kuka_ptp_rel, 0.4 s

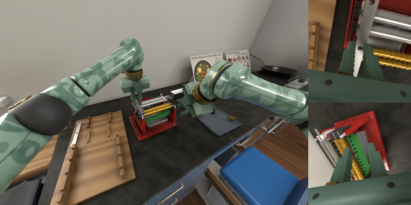R joints 91 57 -62 132 106 -111 10, 478 -208 1083, 56 12 -82, -82 -8 -57, 26. L joints 102 -7 -66 49 130 -142 -56, 567 -26 1080, 0 0 -100, 25 -97 0, 15. Torso joints 295. Base. Head -12 34. Camera 170 -19 1348, 81 -18 -57, -21 -98 0

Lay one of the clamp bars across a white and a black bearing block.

L: PTP_REL {A1 -1.58, A2 0.68, A3 0.05, A4 2.06, A5 -2.03, A6 1.34, A7 -0.10}
L: GRIP(0.0)
